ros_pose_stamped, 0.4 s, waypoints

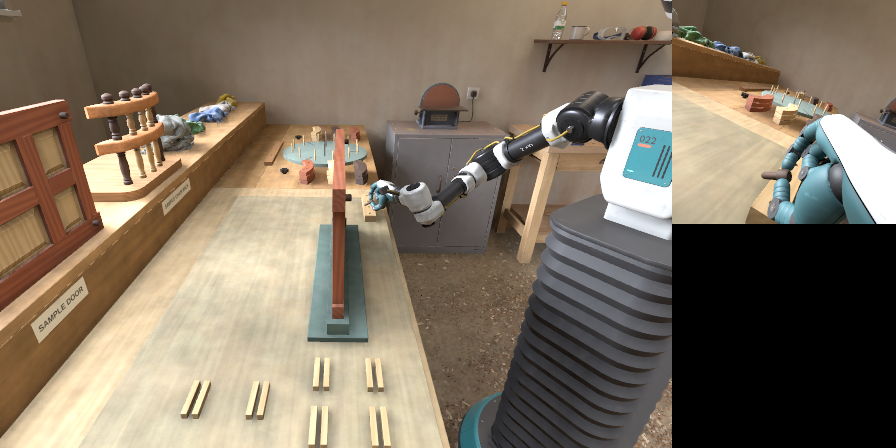R 284 -669 80, 19 -60 -78, -32 -79 53, 2, tips 18 34 106, 18 59 108, 6 44 67, -10 42 60, -22 40 54. Base. Camera 1033 293 598, -48 -76 -44, -85 53 1
pose: {position: {x: 0.2838, y: -0.6690, z: 0.0803}, orientation: {x: 0.935, y: -0.124, z: 0.141, w: 0.302}}
gripper: {position: 0.0024}
thumb: {thumb_x: 0.0176, thumb_y: 0.0340, thumb_z: 0.1063}
index: {index_x: 0.0183, index_y: 0.0587, index_z: 0.1076}
middle: {middle_x: 0.0062, middle_y: 0.0440, middle_z: 0.0669}
ring: {ring_x: -0.0098, ring_y: 0.0417, ring_z: 0.0599}
little: {little_x: -0.0217, little_y: 0.0403, little_z: 0.0542}
base: {forward: 0.0000, left: 0.0000, turn_left: 0.000}

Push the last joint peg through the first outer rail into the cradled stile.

pose: {position: {x: 0.2961, y: -0.6075, z: 0.0851}, orientation: {x: 0.917, y: -0.142, z: 0.236, w: 0.290}}
gripper: {position: 0.0004}
thumb: {thumb_x: 0.0186, thumb_y: 0.0380, thumb_z: 0.1043}
index: {index_x: 0.0193, index_y: 0.0537, index_z: 0.1056}
middle: {middle_x: 0.0063, middle_y: 0.0440, middle_z: 0.0638}
ring: {ring_x: -0.0098, ring_y: 0.0427, ring_z: 0.0578}
little: {little_x: -0.0217, little_y: 0.0413, little_z: 0.0522}
base: {forward: -0.0001, left: 0.0001, turn_left: 0.000}
